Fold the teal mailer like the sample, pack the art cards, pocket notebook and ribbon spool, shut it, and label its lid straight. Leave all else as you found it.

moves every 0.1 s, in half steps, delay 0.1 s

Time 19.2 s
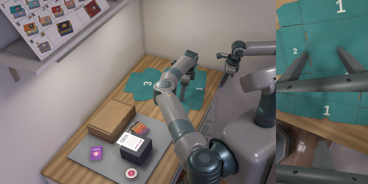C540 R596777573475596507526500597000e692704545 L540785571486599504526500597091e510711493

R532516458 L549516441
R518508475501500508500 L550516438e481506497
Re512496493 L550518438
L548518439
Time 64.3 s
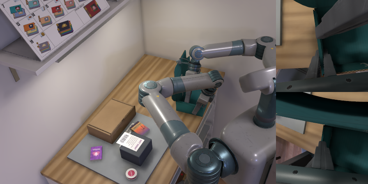C540 R541768536477588459535547581000e641706560 L551783530470595513541500591009e494706488

R508552492 L499528498
L499526498
hold
hold
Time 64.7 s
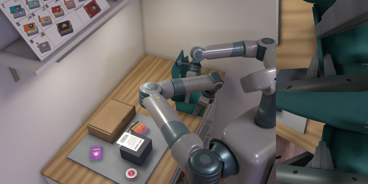C540 R541768536475587457533549581000e642708560 L551785530470594514541499591010e494708488

hold
hold
hold
hold
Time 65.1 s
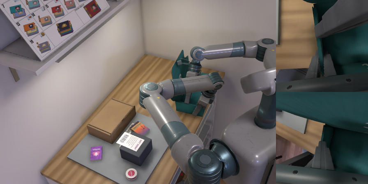C540 R541769536475587456533550580000e642709560 L551785530470594514541499591009e494708488

hold
hold
R506552493
R506554493
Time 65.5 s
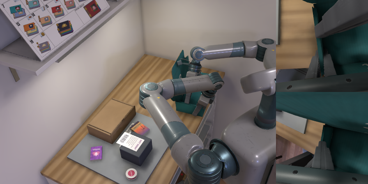C540 R541769536475587456533550580000e642709560 L551785530470594514541499591010e494708488

hold
L497514499498500501503
hold
L498516501500500500497
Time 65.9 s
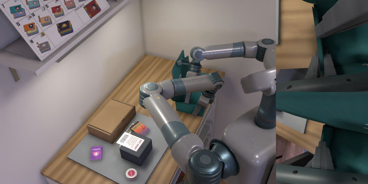C540 R541769536476587456533550580000e642709560 L551785530470594514541500591012e494708488

L498516501499500498497
hold
hold
hold
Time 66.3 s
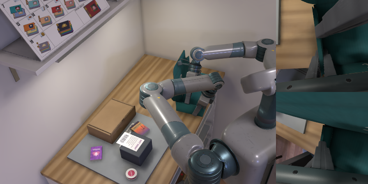C540 R541769536476587456533550580000e642709560 L551785530470594514541500591010e494708488

hold
R509508505511508489500e498478501 L499510498
R516472522517516484500e500448500 L501506497
R535448548522522480500e514428498 L501504497
R555432575523524482500 L494504496500502500500e492498497
